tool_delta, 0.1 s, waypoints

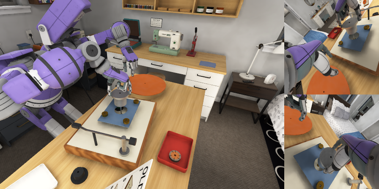R -86 371 554, 0 100 0, 98 0 18, 50, tips 15 2 125, 15 89 126, 7 45 63, -10 43 56. L -61 371 769, 0 100 0, -65 0 76, 32, tips 16 -14 124, 15 -79 126, 6 -44 74, -10 -40 66. Base. Camera 1423, 2 56 83, 100 -3 0

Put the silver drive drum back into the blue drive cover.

R500500500500500501486t501527499i502473498m500500500r500499500 L500501500500500501501t501500500i500500500m500500500r500500500 B500500500
